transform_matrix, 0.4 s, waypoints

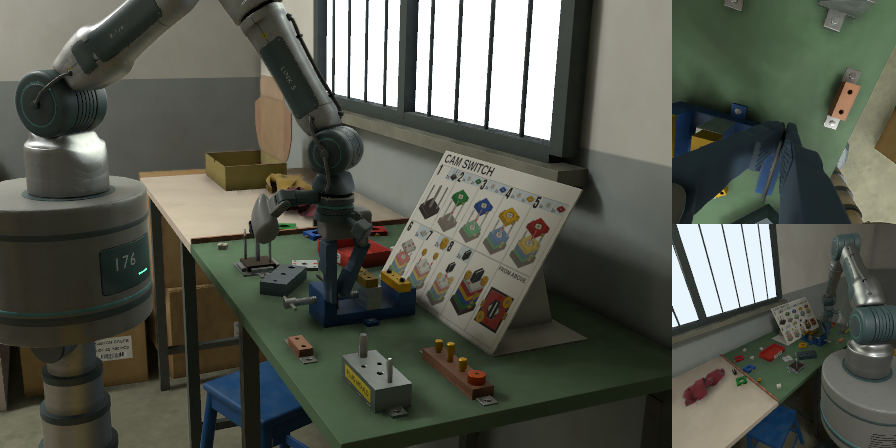R 595 -3 69, 0 -1 -100, -72 -70 1, 4. Base. Camera 1056 -1119 509, -37 90 -25, 92 38 1
matrix: 0.697 -0.717 -0.003 0.595 -0.717 -0.697 -0.008 -0.003 0.004 0.008 -1.000 0.069; gripper: 0.004
base: 0.000 0.000 0.000

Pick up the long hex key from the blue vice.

matrix: 0.700 -0.714 -0.006 0.604 -0.714 -0.700 -0.010 0.016 0.003 0.011 -1.000 0.130; gripper: 0.000
